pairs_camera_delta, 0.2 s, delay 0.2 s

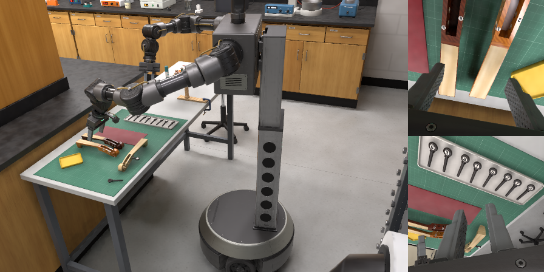R -302 -279 2011, -5 99 11, 97 2 23, 25. L -524 -8 1776, -30 73 61, -41 48 -78, 75. Base. Camera 1759, -4 -86 -51

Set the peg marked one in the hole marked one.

R: position x=+0 y=+0 z=+0 rotation rx=+0.0 ry=-0.1 rz=+0.0 | L: position x=-17 y=+29 z=+4 rotation rx=-0.5 ry=+0.0 rz=+0.0 grip=-21 | base forward=+0 left=+0 turn_left=+0.0
